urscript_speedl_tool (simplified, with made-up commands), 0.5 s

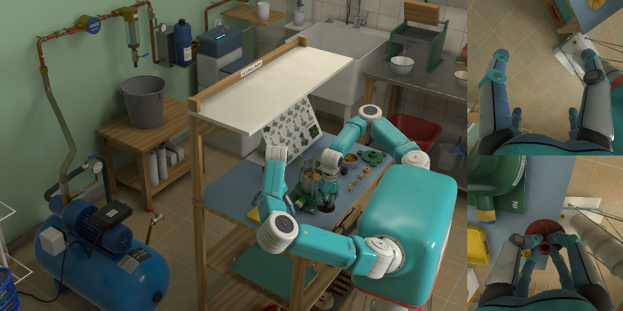R 373 1381 1761, 0 100 1, 32 1 -95, 15, tips 0 -14 123, 14 0 123, 0 14 123, -15 0 123. L 134 1174 1462, 0 100 0, 47 0 88, 126, tips 0 73 123, 73 0 123, 0 -73 123, -73 0 123. Base. Camera 1486, 0 55 84, 100 0 0

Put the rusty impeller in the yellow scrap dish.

right: speedl(in_tool([-0.212, -0.103, -0.001, 0.00, -0.01, -0.34]), a=5)
right: rq_move(254)
right: set_thumb([0.000, 0.000, 0.000])
right: set_index([0.000, 0.000, 0.000])
right: set_middle([0.000, 0.000, 0.000])
right: set_ring([0.000, 0.000, 0.000])
left: speedl(in_tool([0.000, 0.000, 0.000, 0.00, 0.00, 0.00]), a=5)
left: rq_move(0)
left: set_thumb([0.000, 0.000, 0.000])
left: set_index([0.000, 0.000, 0.000])
left: set_middle([0.000, 0.000, 0.000])
left: set_ring([0.000, 0.000, 0.000])
set_base([0.000, 0.000, 0.000])
